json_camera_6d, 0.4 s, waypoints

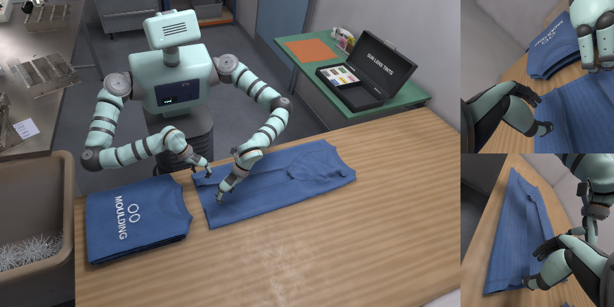R -117 77 1134, -3 66 75, 95 24 -17, 40, tips 13 13 104, 18 65 105, 3 66 105. L -16 156 1060, -3 65 76, 71 -51 48, 40, tips 13 -13 104, 18 -66 106, 4 -66 105. Base. Camera 985, 3 -66 -75
{"right": {"position": [-0.117, 0.077, 1.134], "rotation": [0.297, -0.711, 0.637, 0.954, 0.242, -0.175], "gripper": 0.040, "thumb": [0.013, 0.013, 0.104], "index": [0.018, 0.065, 0.105], "middle": [0.003, 0.066, 0.105]}, "left": {"position": [-0.016, 0.156, 1.060], "rotation": [-0.699, -0.555, 0.451, 0.714, -0.514, 0.475], "gripper": 0.040, "thumb": [0.013, -0.013, 0.104], "index": [0.018, -0.066, 0.106], "middle": [0.004, -0.066, 0.105]}, "base": [0.000, 0.000, 0.000]}

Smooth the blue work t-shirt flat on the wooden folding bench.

{"right": {"position": [-0.141, 0.088, 1.160], "rotation": [-0.009, -0.752, 0.659, 1.000, 0.010, 0.026], "gripper": 0.040, "thumb": [0.013, 0.012, 0.105], "index": [0.017, 0.066, 0.105], "middle": [0.003, 0.066, 0.105]}, "left": {"position": [-0.072, 0.222, 1.046], "rotation": [-0.559, -0.637, 0.531, 0.829, -0.406, 0.385], "gripper": 0.040, "thumb": [0.013, -0.013, 0.104], "index": [0.018, -0.066, 0.105], "middle": [0.004, -0.066, 0.105]}, "base": [0.000, 0.000, 0.000]}
